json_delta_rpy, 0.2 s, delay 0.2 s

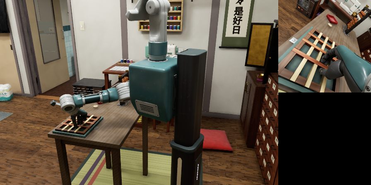R 587 15 789, 7 0 -100, 30 -95 2, 14, tips 15 33 125, 24 62 125, 7 61 125, -11 43 56, -22 42 52. Base. Camera -408 782 1440, 54 -76 -35, -82 -57 -2

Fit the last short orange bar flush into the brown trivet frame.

{"arm": {"position": {"x": 0.6, "y": 0.1, "z": 2.4}, "rotation": {"roll": -0.1, "pitch": 1.8, "yaw": 1.1}, "grip": 0.16}}
